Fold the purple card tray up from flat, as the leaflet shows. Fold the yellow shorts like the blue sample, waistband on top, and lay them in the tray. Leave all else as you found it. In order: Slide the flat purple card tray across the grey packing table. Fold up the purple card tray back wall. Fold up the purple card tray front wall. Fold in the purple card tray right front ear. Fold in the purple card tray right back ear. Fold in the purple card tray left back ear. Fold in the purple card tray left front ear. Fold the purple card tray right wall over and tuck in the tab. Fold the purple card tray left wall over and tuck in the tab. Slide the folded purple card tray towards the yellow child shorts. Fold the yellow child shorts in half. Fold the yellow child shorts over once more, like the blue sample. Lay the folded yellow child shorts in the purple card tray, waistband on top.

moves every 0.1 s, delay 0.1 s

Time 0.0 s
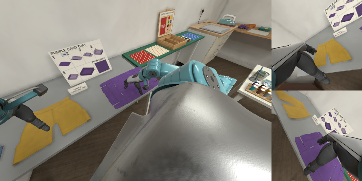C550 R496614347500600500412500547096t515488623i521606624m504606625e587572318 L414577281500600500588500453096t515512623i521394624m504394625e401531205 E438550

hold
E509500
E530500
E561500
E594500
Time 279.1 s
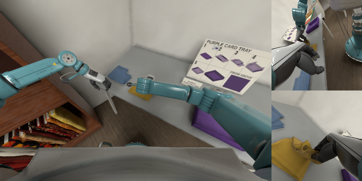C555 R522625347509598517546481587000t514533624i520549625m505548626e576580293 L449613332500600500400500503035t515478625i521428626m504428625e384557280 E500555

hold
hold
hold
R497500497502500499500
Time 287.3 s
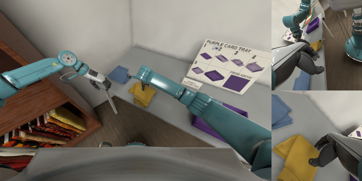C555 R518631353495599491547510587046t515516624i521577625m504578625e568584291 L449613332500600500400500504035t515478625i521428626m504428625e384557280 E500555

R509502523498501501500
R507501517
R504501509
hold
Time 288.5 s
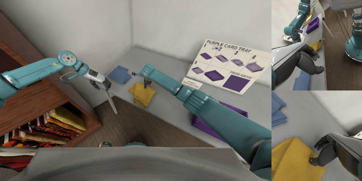C555 R522641361492599487549515586040t515520624i521575625m504576625e564584292 L449613332500600500400500503035t515478625i521428626m504428625e384557280 E500555

R501507500i500502500
R500507500
R499506500i500501500
R500506499
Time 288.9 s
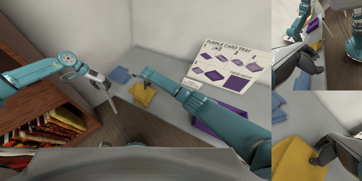C555 R522644361492599487549515586041t515519624i521575625m504575625e563585291 L449613332500600500400500503035t515478625i521428626m504428625e384557280 E500555

R500506499
R500506500
R499504500
hold
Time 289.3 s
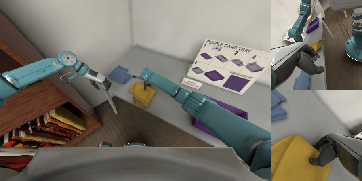C555 R522646361492599487549515586042t515518624i521575625m504575625e563586291 L449613332500600500400500503035t515478625i521428626m504428625e384557280 E500555

hold
R499501498498500501500t500504500i500495500m500495500e501497502
R498501497497500502500
R498501497496500502500t500504500i500495500m500495500
R499501497496500502500t500503500i500495500m500495500
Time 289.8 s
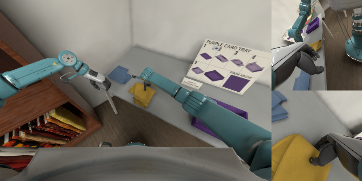C555 R521647360491599485549517586036t515521624i521572626m504571625e563585291 L449613332500600500400500503035t515478625i521428626m504428625e384557280 E500555

R499501497496500502500t500503500i500495500m500495500
R498502497496500502500t500503500i500495500m500495500
R498502497496500502500t500503500i500495500m500495500
R498501497495500503500t500503500i500495500m500495500
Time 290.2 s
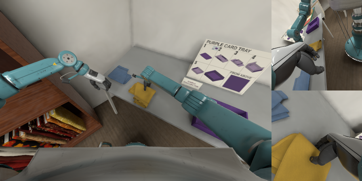C555 R521647359488597480548523585027t515524624i521566625m504566625e562584292 L449613332500600500400500503035t515478625i521428626m504428625e384557280 E500555

R499501498494500503500t500503500i500495500m500495500
R499501498494500503500t500504500i500495500m500495500
Rt500504500i500495500m500495500
R500501499499500501500t500504500i500495500m500494500
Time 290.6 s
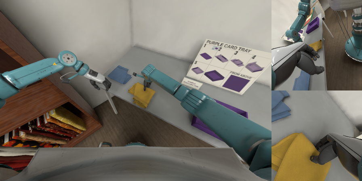C555 R520647358484595473547531582018t515527624i521561625m504561626e561583293 L449613332500600500400500504035t515478625i521428626m504428625e384557280 E500555

Rt500505500i500494500m500494500
Rt500505500i500494500m500494500
Rt500506500i500493499m500493499
Rt500502500i500492499m500493499
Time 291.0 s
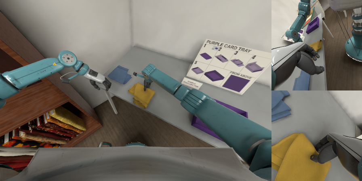C555 R520647357484595472547533582011t515529625i521556626m504555626e561584293 L449613332500600500400500503035t515478625i521428626m504428625e384557280 E500555

Ri500492498m500492499
Rt500507499i500496499m500497499
Rt501518496i499492497m501495497
Rt503529491i498486494m501492495
